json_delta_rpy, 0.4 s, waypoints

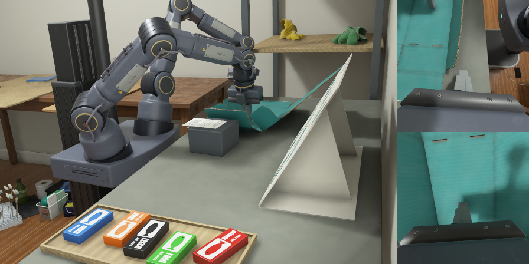R 465 134 816, 0 18 -98, 100 -2 0, 0. L 345 370 837, 8 -53 -84, -99 2 -11, 0. Base. Camera 950 -1159 1237, -44 84 -31, 89 45 -6

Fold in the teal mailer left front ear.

{"right": {"position": {"x": 0.2, "y": 0.0, "z": -10.6}, "rotation": {"roll": -0.2, "pitch": 0.2, "yaw": -0.1}}, "left": {"position": {"x": 0.6, "y": -18.8, "z": -3.9}, "rotation": {"roll": -3.1, "pitch": 0.4, "yaw": -0.5}}, "base": {"forward": 0.0, "left": -0.1, "turn_left": 0.0}}
